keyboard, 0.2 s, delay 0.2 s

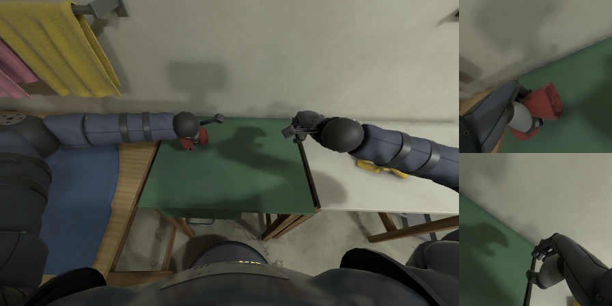R 228 412 381, 1 97 26, 5 -26 96, 31, tips 15 24 124, 21 70 125, 4 70 125, -12 70 122, -28 72 110. L -144 494 428, -2 100 6, 36 6 -93, 16, tips 16 -27 125, 21 -58 126, 4 -59 125, -13 -53 122, -27 -55 109. Base. Head -3 54. Camera 1344, 0 81 59, 100 0 0

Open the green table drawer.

L> a1 r21 s13 i2 e7 x15 ring 0 1 0
